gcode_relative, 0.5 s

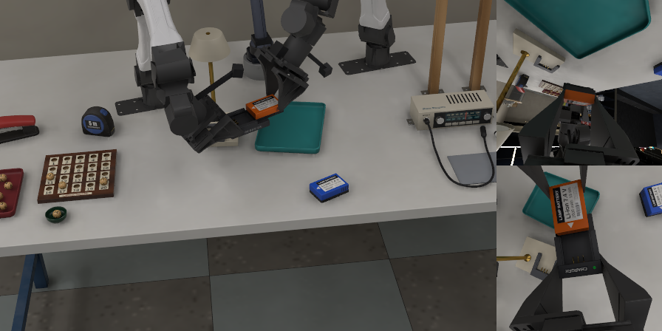R 375 -172 105, -16 51 -84, 97 25 -4, 65. L 349 -60 126, 14 -67 -73, 97 24 -4, 48. Camera 1859 -479 1105, -79 18 -59, 26 97 -5

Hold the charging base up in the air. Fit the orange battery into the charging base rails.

T1 G91 G1 X-0.8 Y-2.0 Z-2.0 A-1.2 B0.3 C-0.1 S54.9
T2 G91 G1 X1.6 Y-8.8 Z-5.5 A-2.1 B-0.6 C0.2 S37.6
